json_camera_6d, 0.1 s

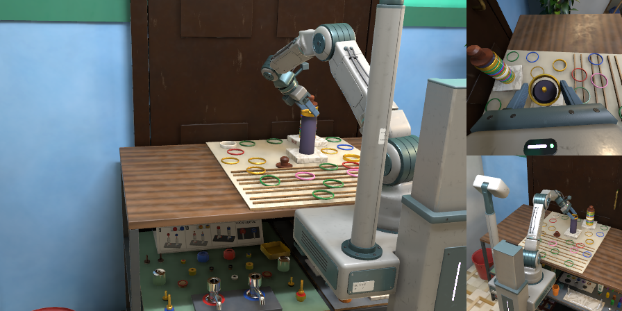R 276 -163 1847, 62 60 51, 41 30 -86, 65. Base. Camera 599, 3 -95 -31
{"arm": {"position": [0.276, -0.163, 1.847], "rotation": [0.668, -0.742, 0.054, 0.408, 0.305, -0.861], "gripper": 0.065}, "base": [0.000, 0.000, 0.000]}

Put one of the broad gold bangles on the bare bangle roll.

{"arm": {"position": [0.274, -0.136, 1.856], "rotation": [0.668, -0.742, 0.054, 0.408, 0.305, -0.860], "gripper": 0.059}, "base": [0.000, 0.000, 0.000]}
